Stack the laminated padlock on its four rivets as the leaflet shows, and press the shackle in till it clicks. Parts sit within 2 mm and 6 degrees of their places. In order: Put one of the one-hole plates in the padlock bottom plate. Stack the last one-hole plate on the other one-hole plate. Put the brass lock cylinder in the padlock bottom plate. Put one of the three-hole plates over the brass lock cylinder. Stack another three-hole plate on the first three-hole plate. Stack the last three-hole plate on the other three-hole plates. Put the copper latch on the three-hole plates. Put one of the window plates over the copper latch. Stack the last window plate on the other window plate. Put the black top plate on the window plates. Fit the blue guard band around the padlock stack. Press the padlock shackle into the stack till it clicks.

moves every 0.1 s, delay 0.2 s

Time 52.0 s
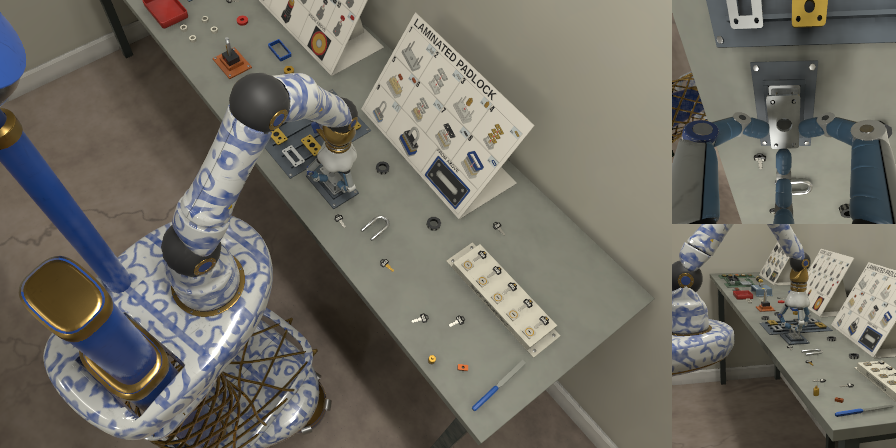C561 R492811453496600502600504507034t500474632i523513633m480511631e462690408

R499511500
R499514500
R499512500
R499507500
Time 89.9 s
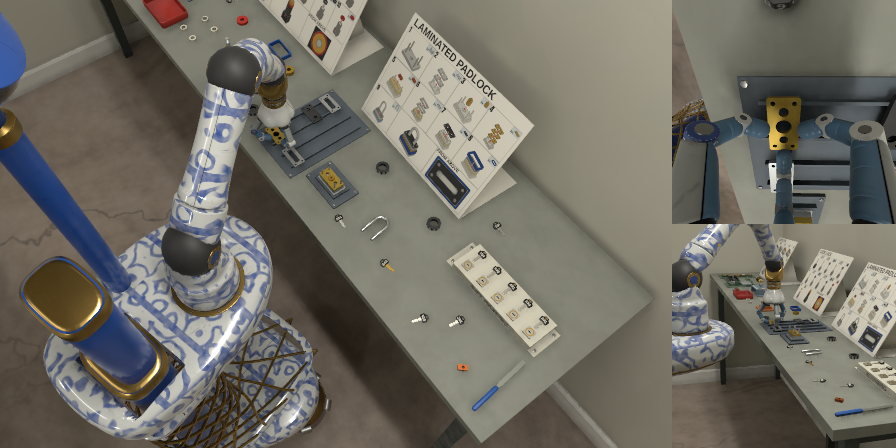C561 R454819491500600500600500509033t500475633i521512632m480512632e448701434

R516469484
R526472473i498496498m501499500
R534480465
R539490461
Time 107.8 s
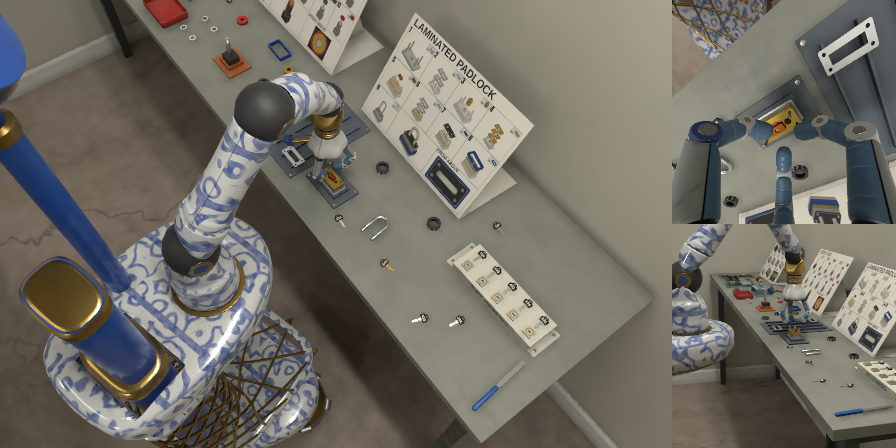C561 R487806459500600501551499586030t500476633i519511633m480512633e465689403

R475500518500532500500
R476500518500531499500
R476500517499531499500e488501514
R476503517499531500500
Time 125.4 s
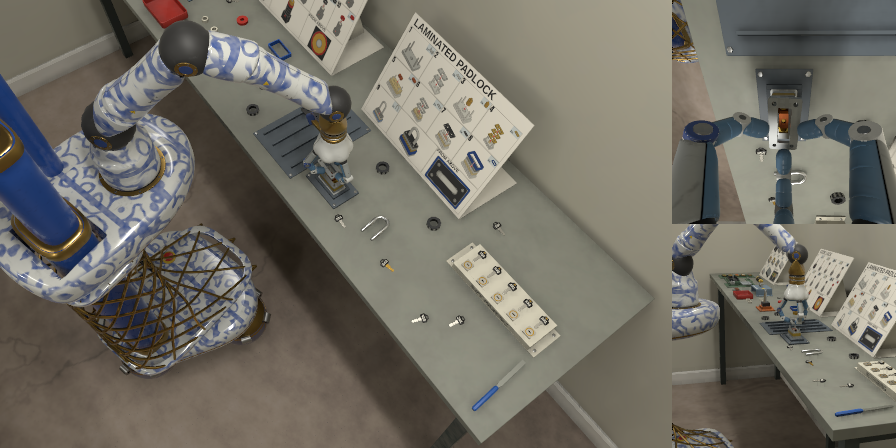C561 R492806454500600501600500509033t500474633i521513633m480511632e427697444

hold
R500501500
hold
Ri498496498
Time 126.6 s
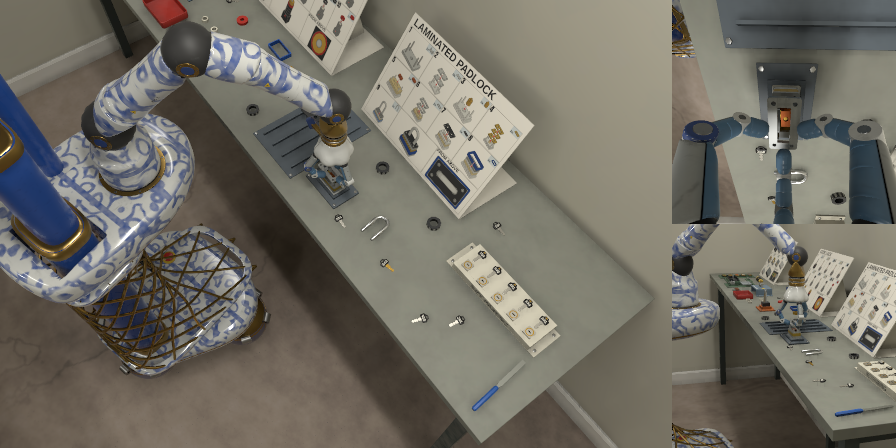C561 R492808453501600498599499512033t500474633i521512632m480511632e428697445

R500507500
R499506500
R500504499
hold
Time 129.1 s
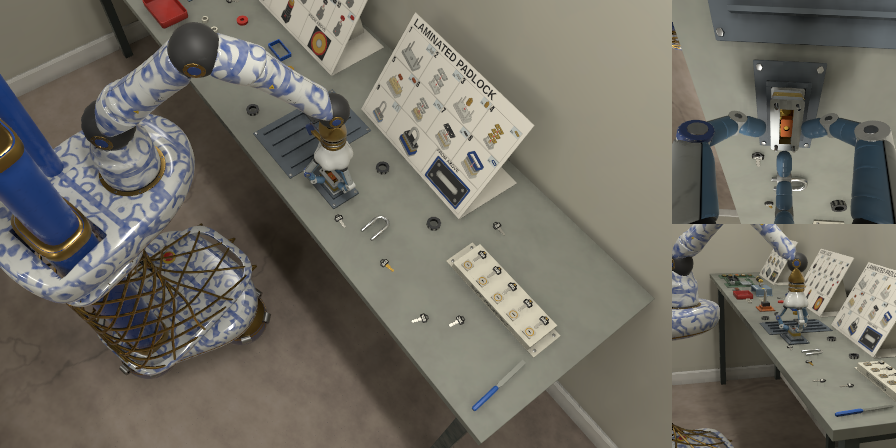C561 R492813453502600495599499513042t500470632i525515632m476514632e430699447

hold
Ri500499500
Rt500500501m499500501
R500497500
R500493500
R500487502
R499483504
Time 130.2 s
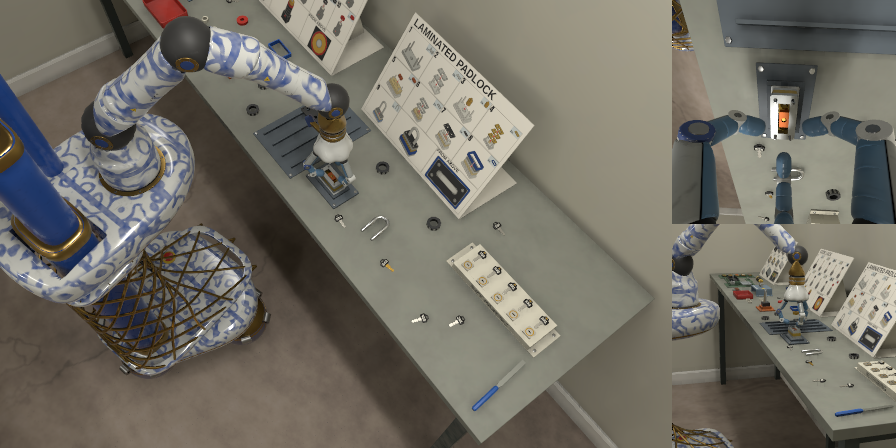C561 R492806456502600496599498513045t500470633i526515632m474515633e426696448

R486500554
R486500555502501501500
R485500556
R485500556
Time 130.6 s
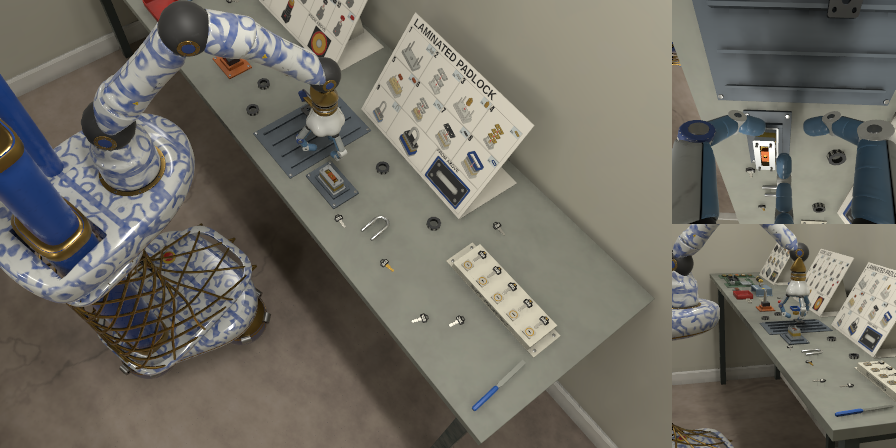C561 R486806476502600497599499511046t500469633i527516632m473516633e425695457

R487505552502501500500
R488511545e505509517
R491515532e507510513
R495515517501500501500e506509509
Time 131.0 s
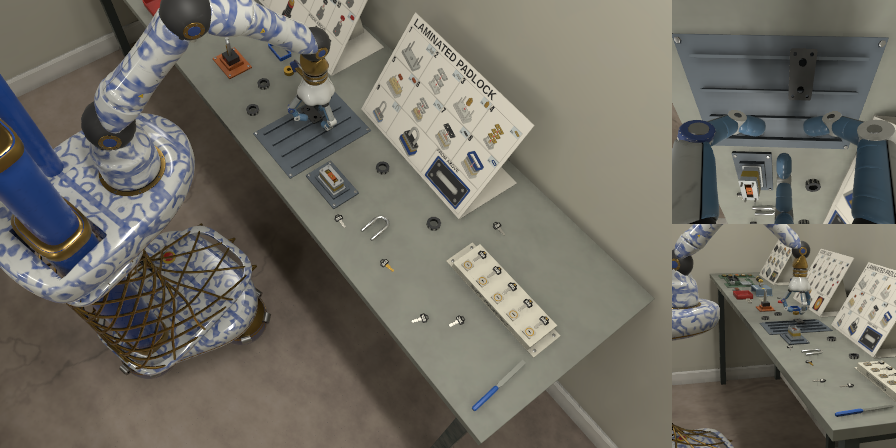C561 R480807500501600499599499510046t500469633i527516632m473516633e424696467

R498510507e504506504
hold
hold
hold
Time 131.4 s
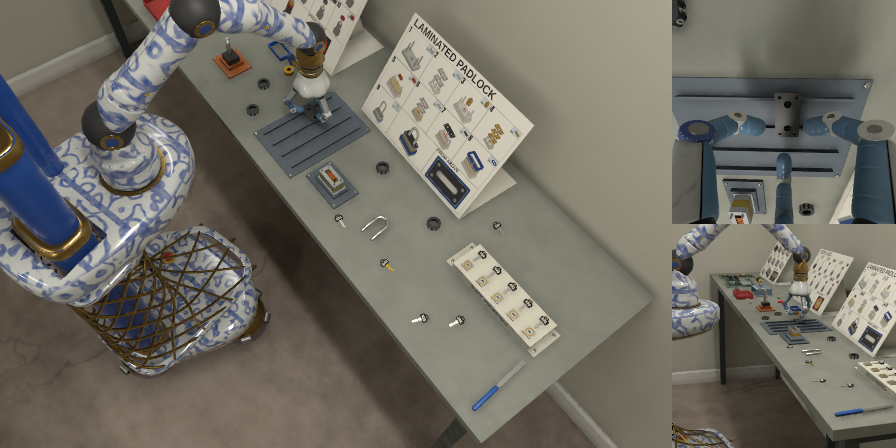C561 R477812509500600500600500510046t500469633i527516632m473516633e427700472

hold
hold
R503504499
R505508499
R504513499
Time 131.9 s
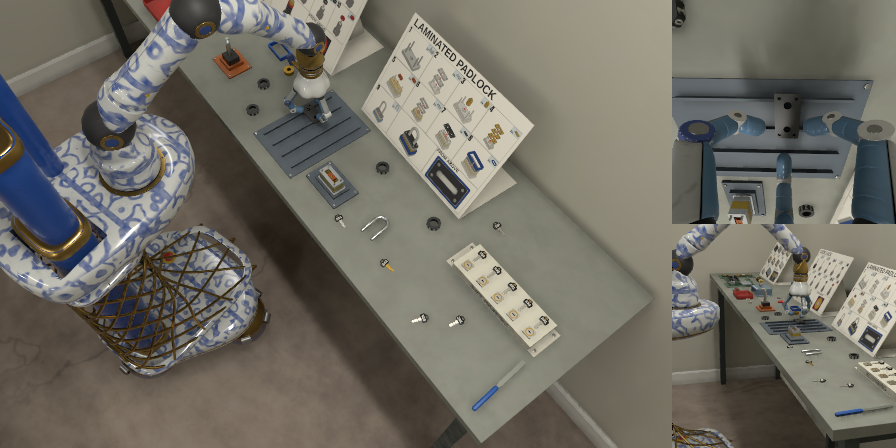C561 R477813509500600500600500510046t500469633i527516632m473516633e427700472

R501515499500501499500
R500512500
R500507500
hold
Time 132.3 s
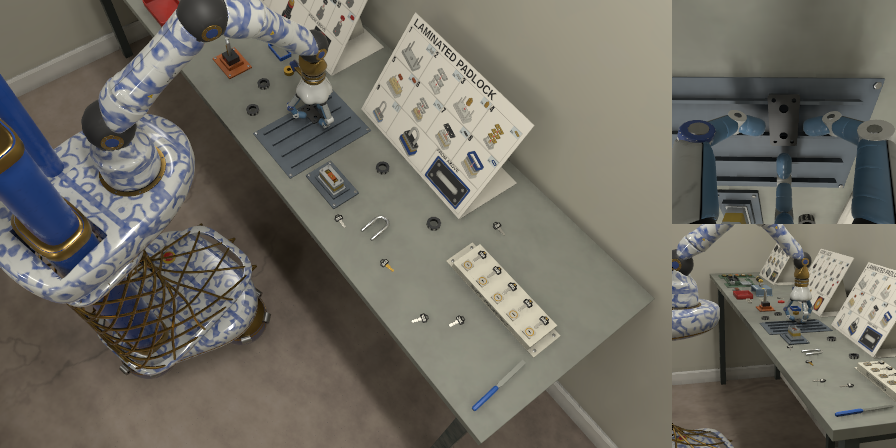C561 R479818509500600500600500509046t500469633i527516632m473516633e429703472

hold
Rt500501500i498498500m503498500
Rt500506500i493496500m505497500
Rt500507500i492495500
Ri496498500m505497500
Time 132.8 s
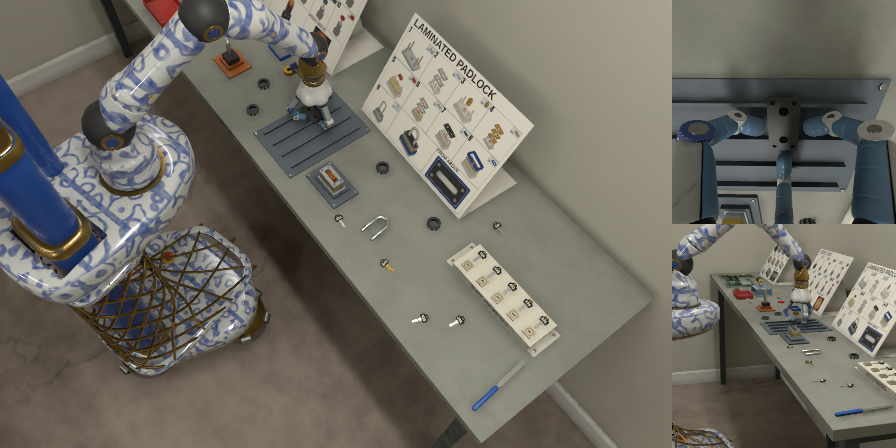C561 R479819509501600500600499509045t500470633i527516632m473515633e430703473

Rt500499500i500500499m505497500
Rt500501498i498498498m502499498
Rt500502498i496497498
Rm500500499
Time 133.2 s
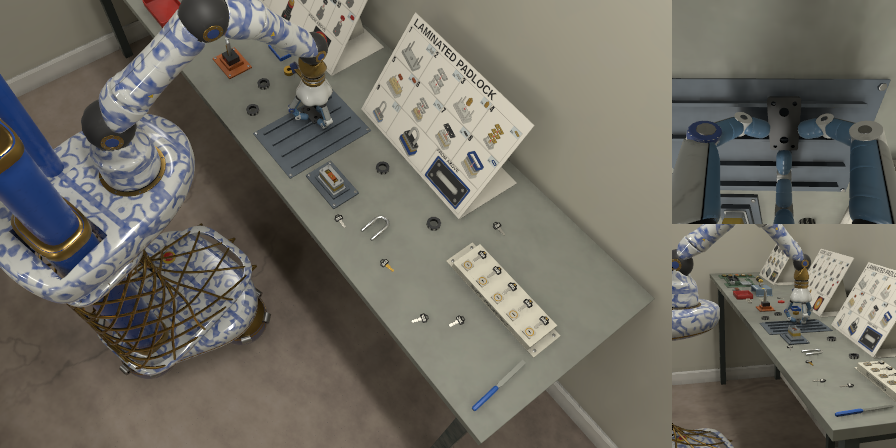C561 R479819509501600500600499509034t500474633i522513633m479512633e430703473

hold
hold
R500495500i498497499m501499500
R501488498
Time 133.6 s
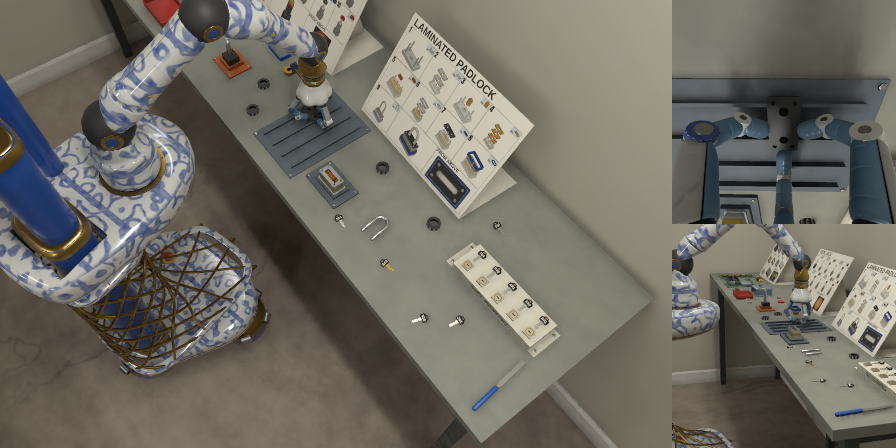C561 R479819509501600500600499509033t500474632i521513632m479512632e430703473

R503477489
R505469478
R509471464i497497498m501499499
R512479453500500501500t500503499m502499499
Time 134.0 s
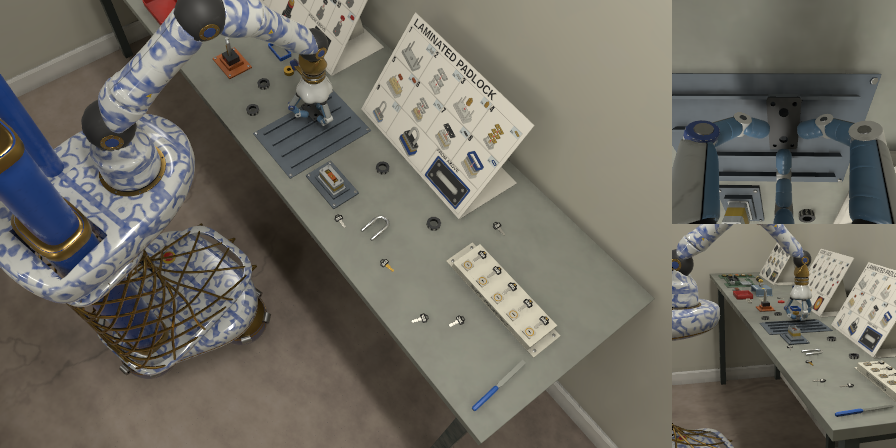C561 R479814507501600500600499509033t500474632i521513633m480511632e428701471

R514489446i497496498
R514496444
R514499444
R514500445
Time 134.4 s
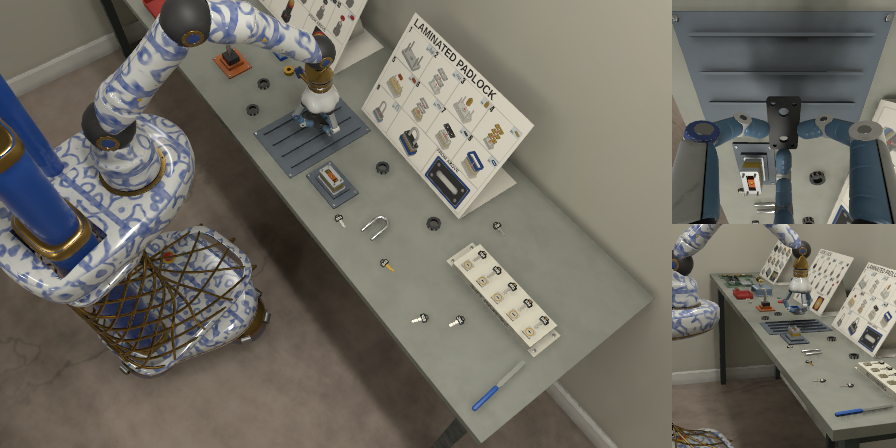C561 R484805488501600501600499509032t500475633i521512632m480511632e425695460

R513500447t500502499i497497499m500499500
R512500451
R509500464e504504481
R506500477i498497498
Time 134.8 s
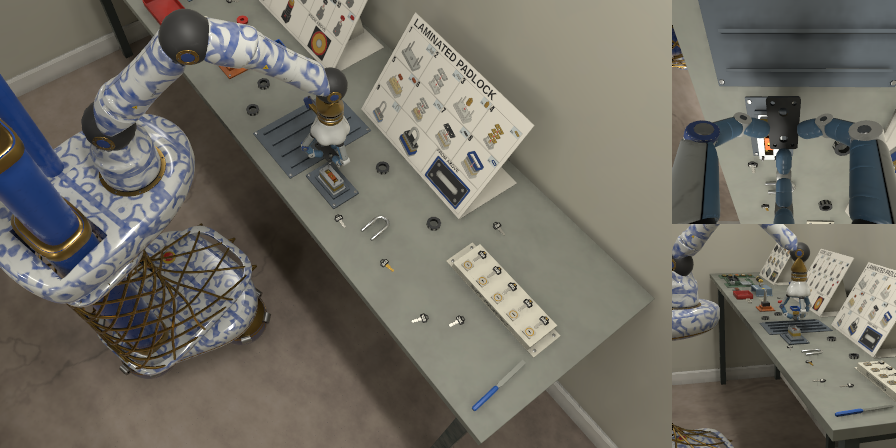C561 R491805462500600500600500509032t500474633i521512633m480511632e426696448

R502502490
R500504497
R500504500
R500503501
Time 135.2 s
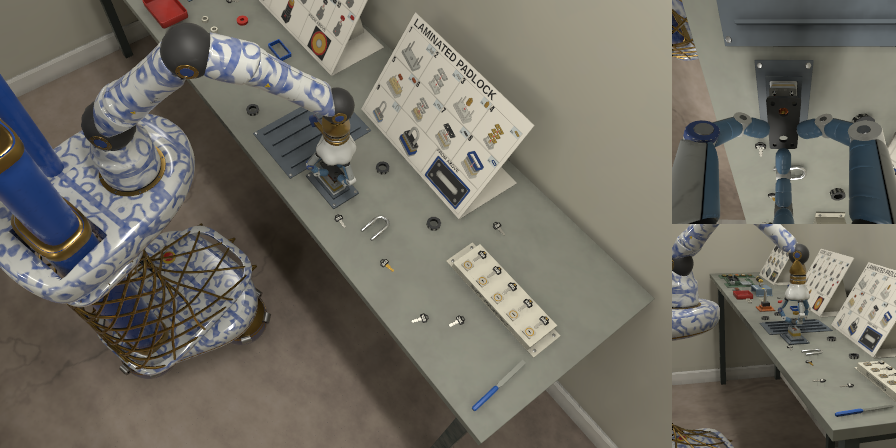C561 R493805453500600500600500509032t500474633i521512633m480511632e427697444

hold
hold
hold
hold
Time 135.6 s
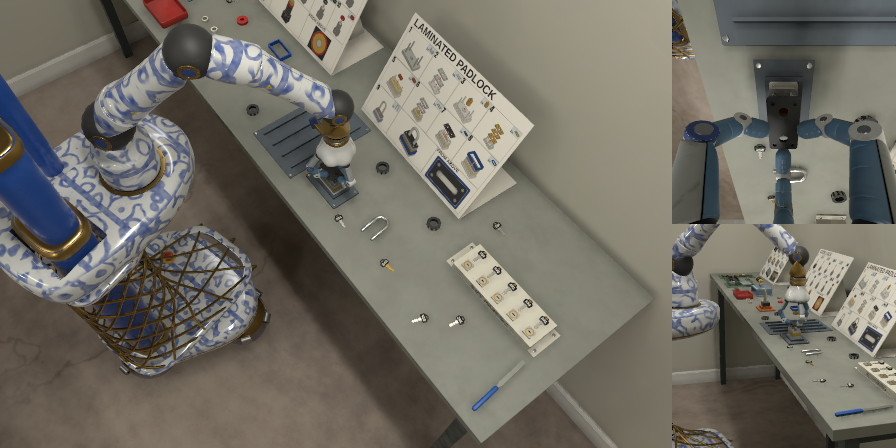C561 R493807453500600500600500509032t500474633i521512633m480511632e428698444

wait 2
R500500500500500499500
R499500500499500498500
R499504500498500497500
R499507500497500496500
R499508500
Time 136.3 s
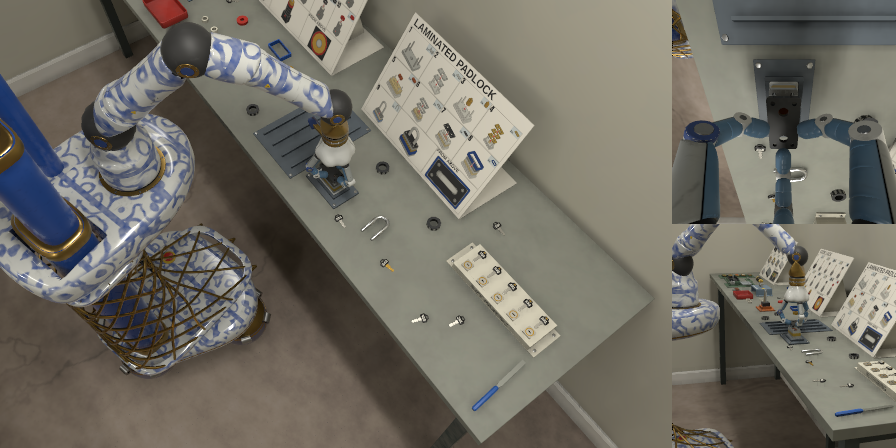C561 R493807453503600499600498509032t500474633i521512633m480511632e427697445

R499507500
R499507500
R499505500i498496498m501500499
R499503500
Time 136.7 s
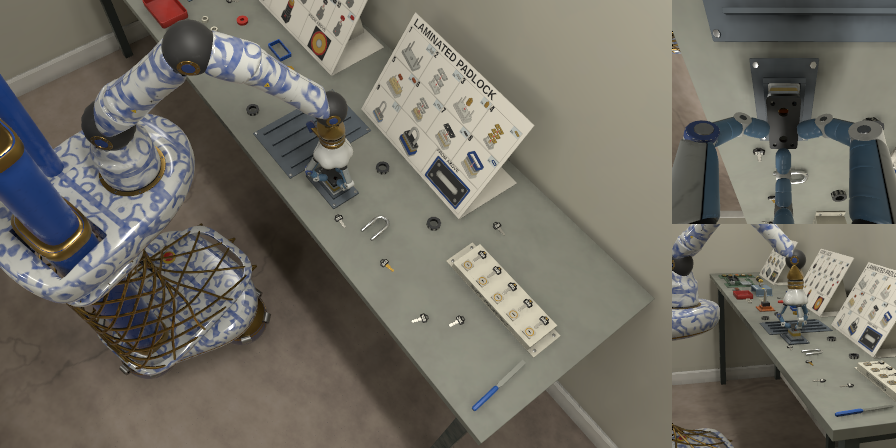C561 R493811453505600497599495509032t500474633i521512633m480511632e428698446

hold
Ri497496498
Rm502500499
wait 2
R499501500t500501500i498498499m501500500
Rt500499500i499500500m500499500
Ri501500500m499500500
Rt500498500i502501500m498501500
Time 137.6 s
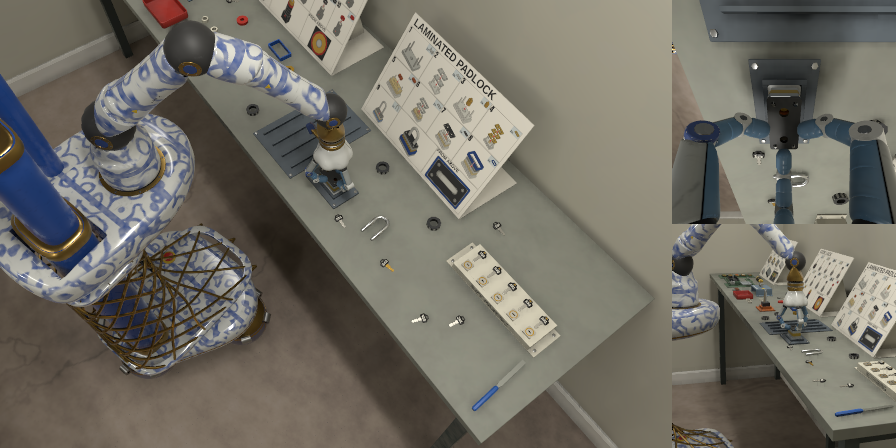C561 R493812453505600497599495509033t500475632i521513632m480511631e428698446

Rt500497500i503501500m497501500
Rt500496500i504501500m497502500
Rt500497500i505501501m497502500
Rt500498500i505501501m498501500
Ri502501501m498501500
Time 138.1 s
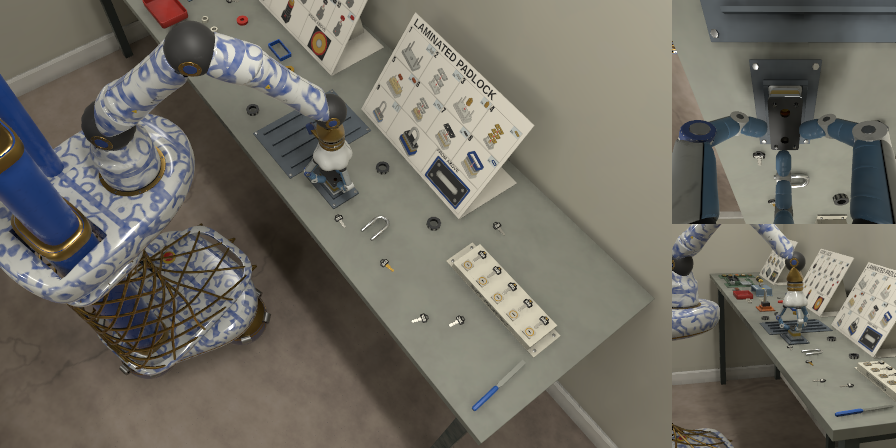C561 R493812453505600497599495509039t500471632i523514632m477513631e428698446

hold
Rm499501501
Rm499501501
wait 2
R500495500
R500489501
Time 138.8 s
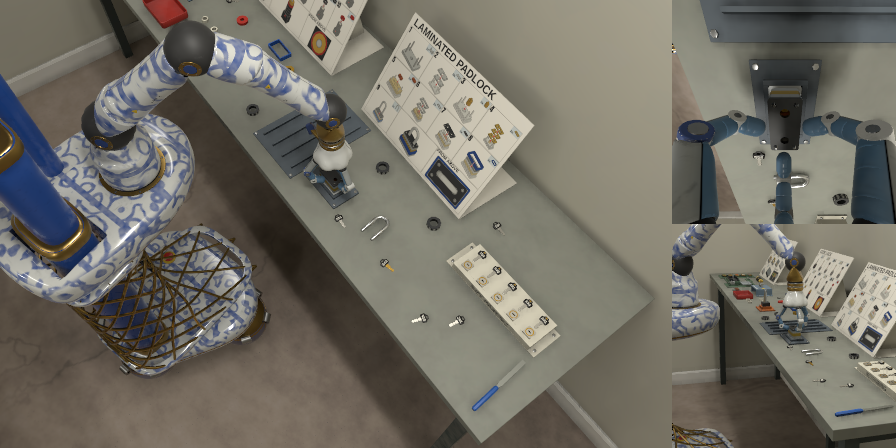C561 R493812453505600497599495509044t500470632i526515633m475515632e428698446

R499485504500500499500
R497485509501500498500t500497502i503502502m496502502
R492489522503500496500t500496504i504502504m495503504
R487493536504500494500i504502503
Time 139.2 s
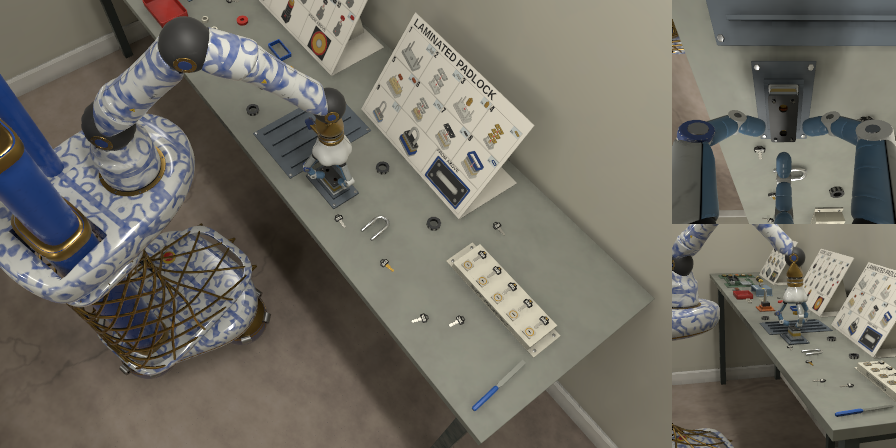C561 R492807454506600497599494509045t500469632i526515633m474515633e426696447

R484495547505500492500t500498501i502501501
R482495552506501491500
R481496554506501492500
R481496555505500493500t500500501
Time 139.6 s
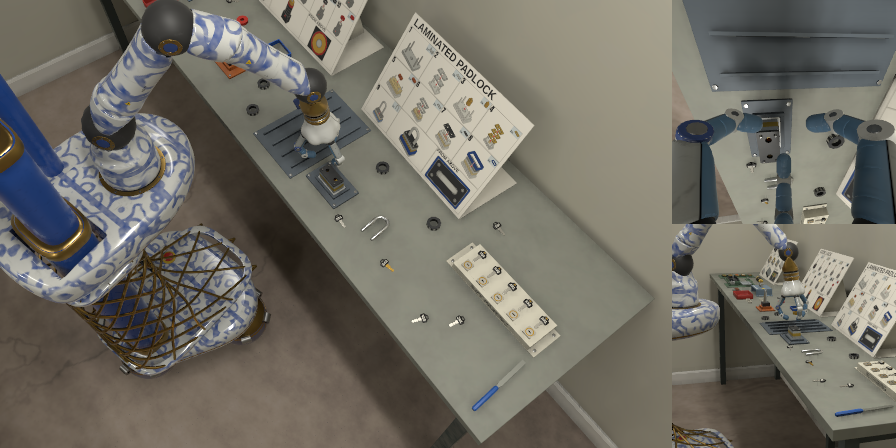C561 R487804471516599503598483508054t500466636i530517636m470517636e419690451

R482497554505500494500
R482498553504500495500
R482498554503500497500
R482499555
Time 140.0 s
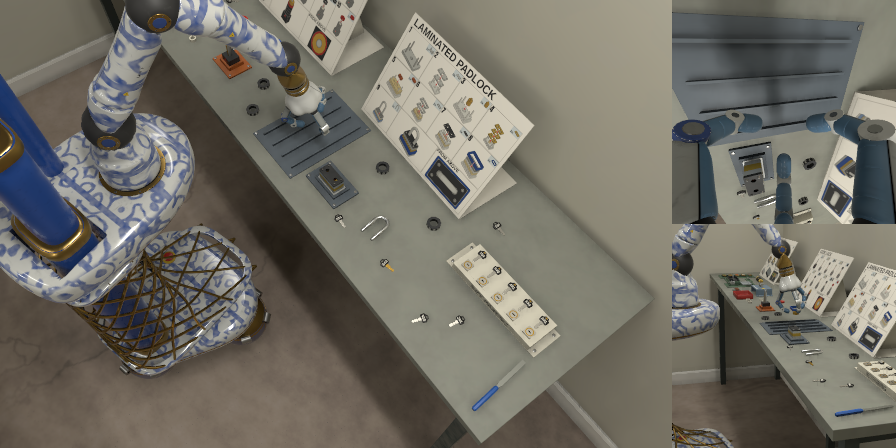C561 R479803494526596510596473506054t500466636i530518636m470517636e412686461

R482500554
R483501554500500501500e498507525
R483501554499500503500e502510525
R483502554499500505500
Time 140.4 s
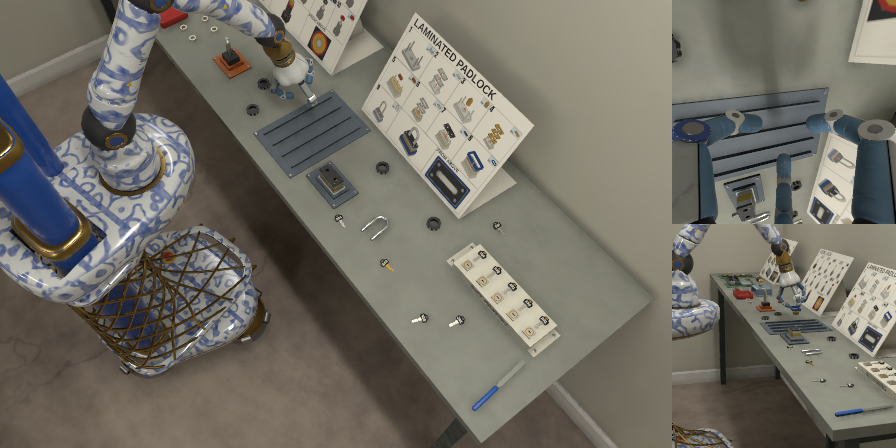C561 R470802518527595512596472505054t500466637i530518636m470517636e408686473

R483502555498501507500
R484503555497501508500
R484505555496500509500
R484507554496500509500
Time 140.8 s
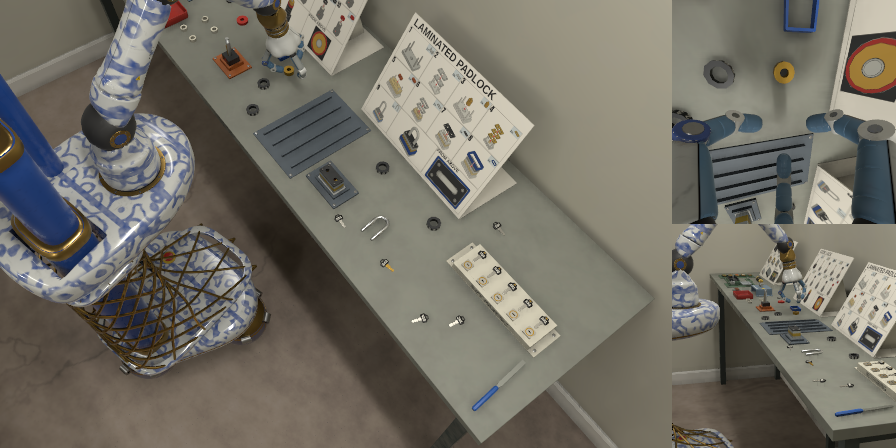C561 R463803542519598509598481505054t500466637i530518636m470517636e410692485

R484513551496500509500
R486520544496500509500
R491523530497500506500
R495521516499500503500
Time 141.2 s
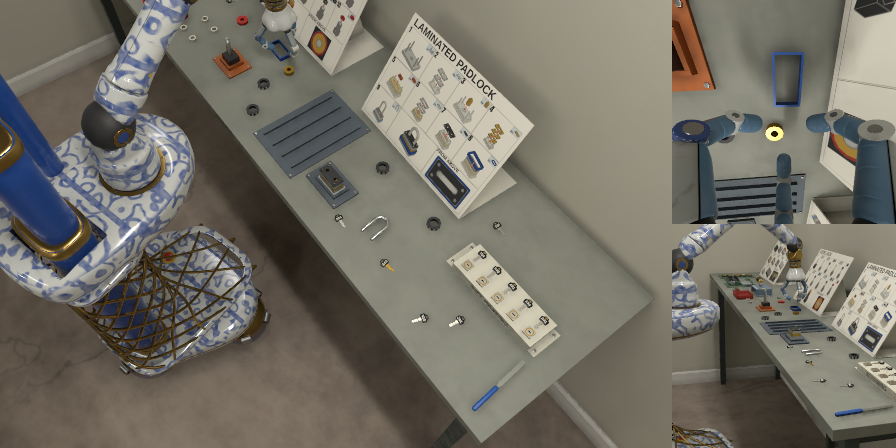C561 R455808564505600502600495506054t500466637i530518636m470517636e414706500

R498512506
R500504502
hold
R500500499
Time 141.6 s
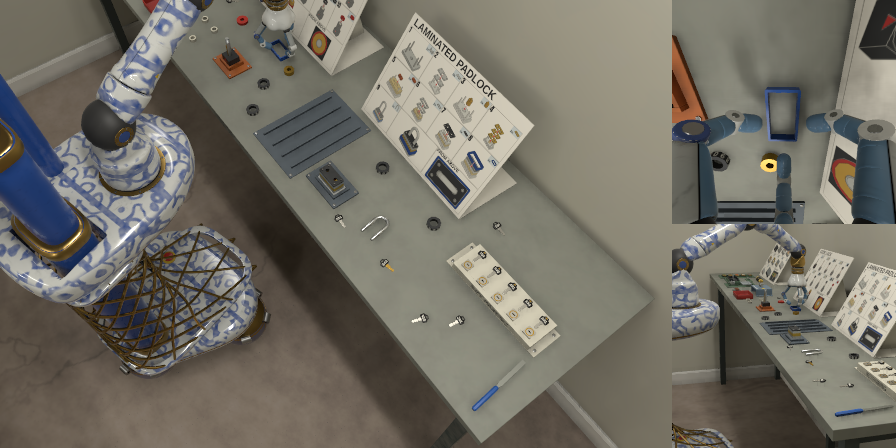C561 R453815571500600499600500505054t500466637i530518636m470517636e416717508

hold
hold
hold
R500503499
R500507498500500501500
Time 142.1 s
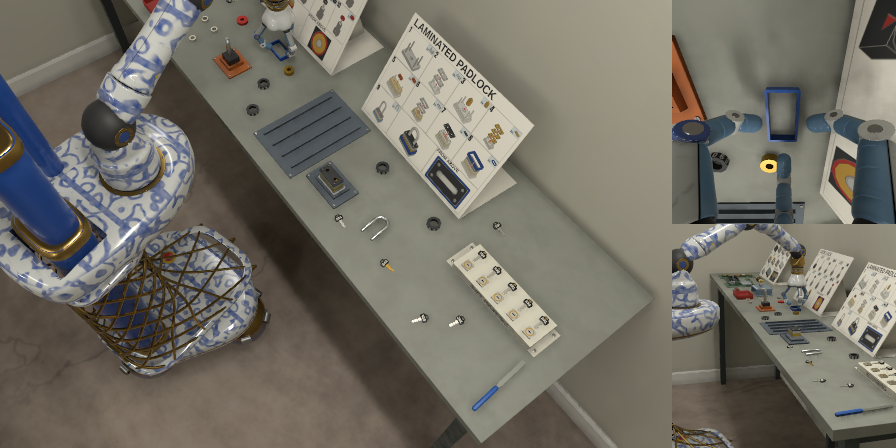C561 R453815571500600500600500506054t500466637i530518636m470517636e416716508

R500511498
R500513499
R499510500
R499505500
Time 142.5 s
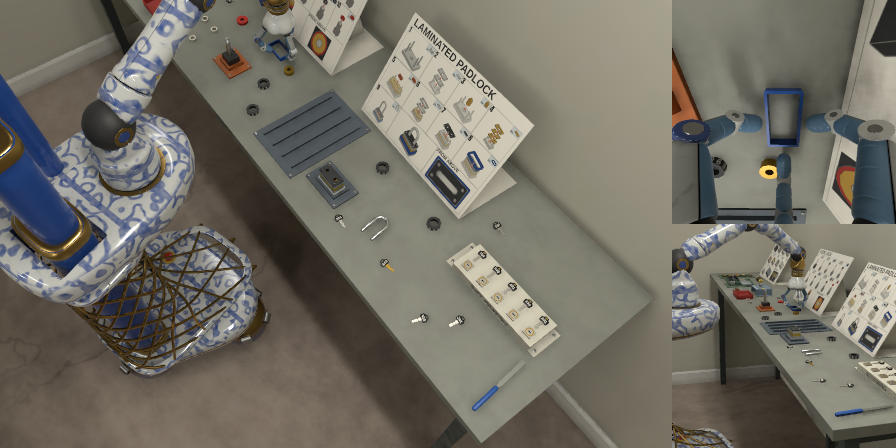C561 R453818570500600500600500506054t500466637i530518636m470517636e417718508

hold
hold
Rt500502498i497498497m502499497
Rt500505496i495497497m504498496
Rm504498497
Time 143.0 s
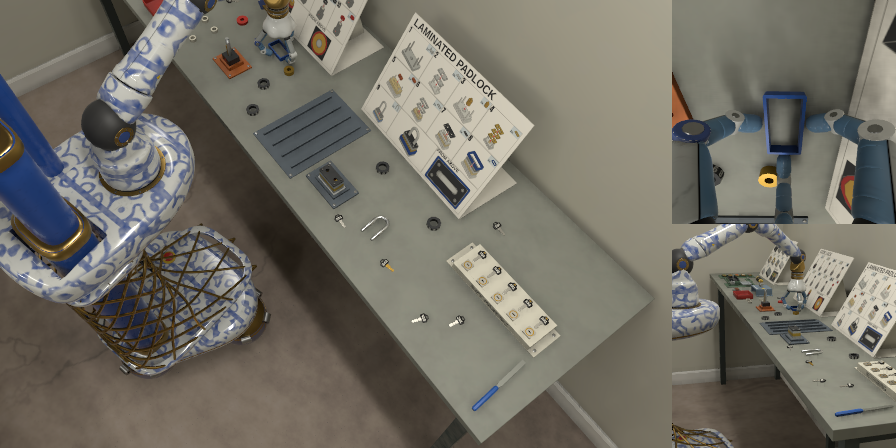C561 R452821570500600500600500506053t500466636i530517635m470517636e418719509

Ri496498499m504498499
Rt500497501i500500499m501500499
Rt500500501i497498498m503498498
Rm503498498
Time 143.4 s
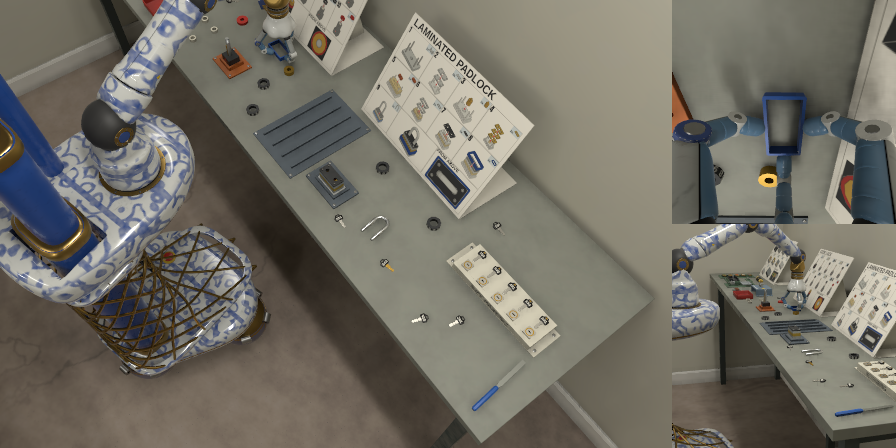C561 R452821570500600500600500506045t500469633i526515633m474515633e418719509

Rt500503499i495497498m504497498
Rt500504497m504498499
hold
hold
